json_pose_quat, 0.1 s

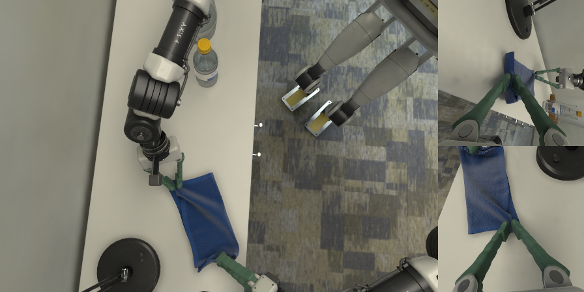R 825 -94 23, 22 50 -84, 92 -40 0, 3. L 856 146 34, 26 -80 -54, -26 -59 76, 4. Camera 741 -12 859, -9 -10 -99, -76 65 1
{"right": {"position": [0.825, -0.094, 0.023], "rotation": [0.154, -0.801, -0.526, -0.240], "gripper": 0.003}, "left": {"position": [0.856, 0.146, 0.034], "rotation": [0.447, 0.875, -0.056, 0.178], "gripper": 0.004}}

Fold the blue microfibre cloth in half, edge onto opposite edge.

{"right": {"position": [0.822, -0.104, 0.023], "rotation": [0.155, -0.801, -0.526, -0.238], "gripper": 0.006}, "left": {"position": [0.853, 0.137, 0.032], "rotation": [0.448, 0.875, -0.057, 0.178], "gripper": 0.003}}
